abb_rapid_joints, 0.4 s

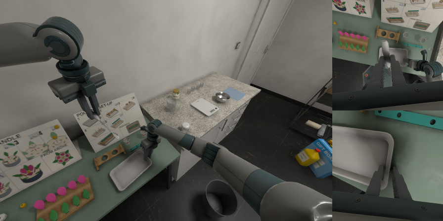R joints 45 6 -64 73 61 -86 16, 544 78 870, -22 26 -94, 59 -73 -34, 24. L joints 113 44 -90 124 103 -102 132, 498 233 1327, 13 16 -98, 79 -61 0, 15. Torso joints 905. Base. Head -6 41. Camera 140 -7 1638, 75 -8 -66, -10 -100 0
T_ROB_R: MoveAbsJ [45.3,6.1,-63.7,73.2,61.0,-86.4,15.9], vmax, fine, tool0;
T_ROB_R: g_MoveTo 23.7;
T_ROB_L: MoveAbsJ [112.7,44.2,-90.0,124.4,102.9,-101.8,131.8], vmax, fine, tool0;
T_ROB_L: g_MoveTo 15.0;
Set_torso [904.9];
Set_base [0.0,0.0,0.0];
Set_head [-5.7,41.2];

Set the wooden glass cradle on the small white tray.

T_ROB_R: MoveAbsJ [47.3,7.1,-62.3,77.0,62.6,-90.1,18.2], vmax, fine, tool0;
T_ROB_L: g_MoveTo 0.0;
Set_base [0.1,0.0,0.0];
